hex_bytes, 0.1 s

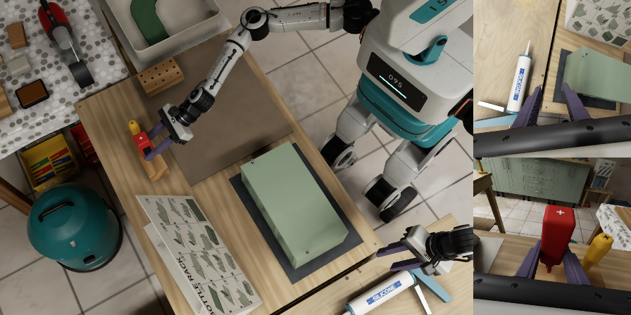R -366 1488 661, -76 50 -42, -49 0 87, 42. L 343 1384 281, -47 88 2, -69 -38 61, 44. Base. Camera 1628, -4 92 39, 100 5 0

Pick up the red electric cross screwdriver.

8BE800794800800800C0A800800800800800800A72800800800
